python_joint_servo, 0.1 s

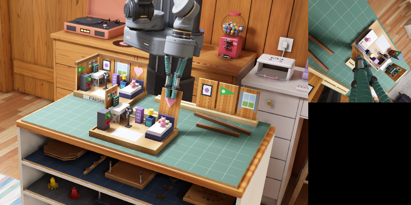R joints -32 -42 36 96 -26 48 -42, 354 485 147, 18 8 -98, 90 39 20, 11. Torso joints 837. Base. Camera 1321 1458 681, -62 -68 -38, -76 65 7
arm.servo_j([-0.556, -0.738, 0.628, 1.678, -0.451, 0.837, -0.740])
arm.gripper.move(0.011)
torso.move(0.837)
base.move(0.000, 0.000, 0.000)

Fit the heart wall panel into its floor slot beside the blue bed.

arm.servo_j([-0.585, -0.620, 0.709, 1.492, -0.357, 1.034, -1.005])
arm.gripper.move(0.008)
